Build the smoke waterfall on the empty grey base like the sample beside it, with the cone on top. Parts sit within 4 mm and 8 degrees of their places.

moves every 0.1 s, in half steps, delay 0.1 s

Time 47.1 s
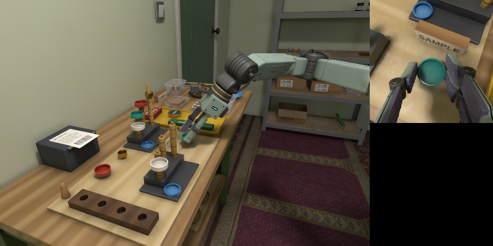C526 R500583410440580499498500600041e609546462

R481402463500474500500
R478410455500468500500
R475426449500464500500e456482484
R474440446500464500500
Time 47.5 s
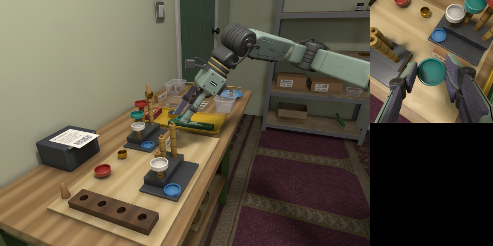C526 R496564403442580488479500598041e602538459

R474454446500462500500
R474464446499464502500
R473470448499464502500
R475480449500464500500
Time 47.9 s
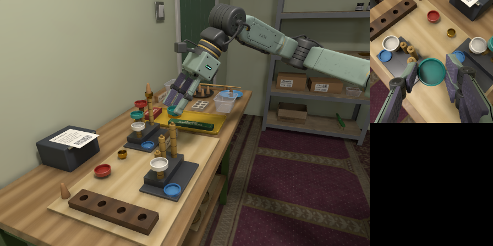C526 R490555391447580473454500589041e592537455

R476488447500462500500
R474496446499462502500
R474510446499462502500
R476524450500464500500
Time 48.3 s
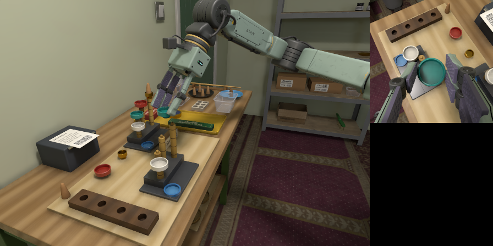C526 R485553381456580460432500574041e582539449

R478548455500468500500
R482566461500474500500
R488564476499484502500
R495550488
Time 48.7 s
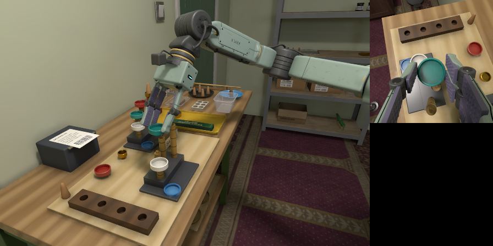C526 R481564372466580451418500558041e575546444

R501526498500498500500
hold
hold
hold
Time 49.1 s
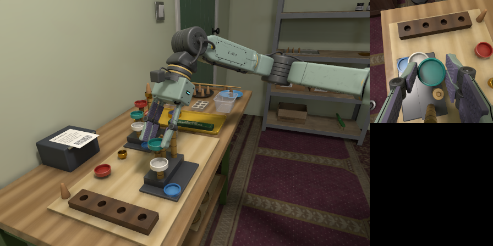C526 R481568371467580451417500556041e575548444

R498500499
R498504499
R500508500
R500510500
R499508502
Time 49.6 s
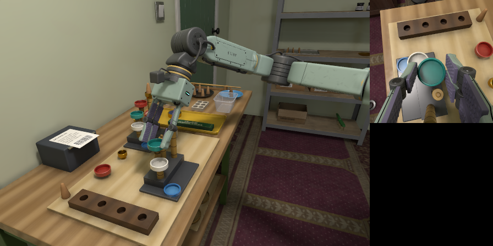C526 R481569371467580451417500556041e575549444

R499508502
R500506500
R500506500
R500502500500500500510
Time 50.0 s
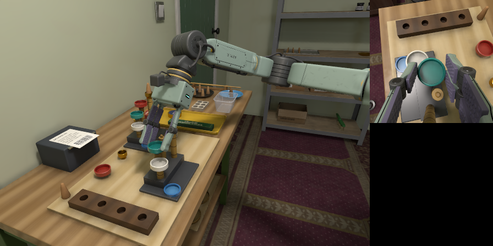C526 R480571371467580451417500556041e575550444

R500502500500500500508
hold
hold
hold
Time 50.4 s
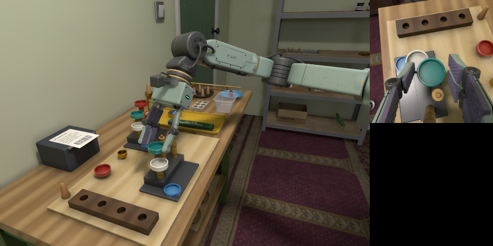C526 R480571371467580451417500556049e575550444

hold
R500478500
R496460500500502500500
R474460502499512502500
R448480505499522502505
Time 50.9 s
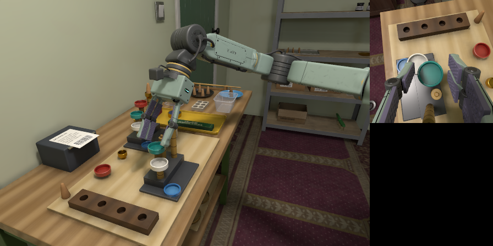C526 R479565371465580451419500558049e574546443

R422504507499532502500
R408520509499538502500
R403534509499540502500
R405544510499540502500e459510457
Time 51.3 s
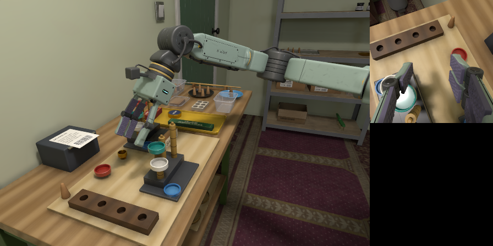C526 R461568373454580461435500576054e567543437

R408558509498538504500e461520457
R417568509498536504500
R443564506501524503500
R471554503501514503500
